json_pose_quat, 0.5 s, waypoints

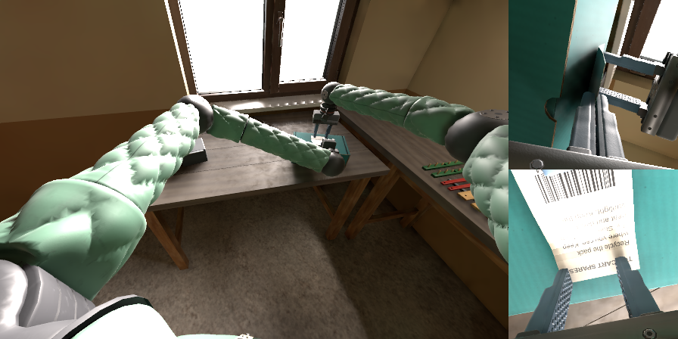R 1016 -55 98, 0 0 -100, -12 99 0, 44. L 918 -67 107, 96 12 -26, 25 3 97, 0. Base. Head 17 42. Camera 145 24 608, 70 22 -68, 29 -96 0
{"right": {"position": [1.016, -0.055, 0.098], "rotation": [0.000, -0.062, 0.998, 0.000], "gripper": 0.044}, "left": {"position": [0.918, -0.067, 0.107], "rotation": [0.404, 0.525, 0.593, 0.457], "gripper": 0.000}, "base": [0.000, 0.000, 0.000], "head": [0.297, 0.731]}

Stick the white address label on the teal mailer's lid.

{"right": {"position": [1.016, -0.055, 0.092], "rotation": [-0.001, -0.063, 0.998, 0.001]}, "left": {"position": [0.918, -0.067, 0.106], "rotation": [0.403, 0.525, 0.593, 0.458], "gripper": 0.014}, "head": [0.295, 0.732]}
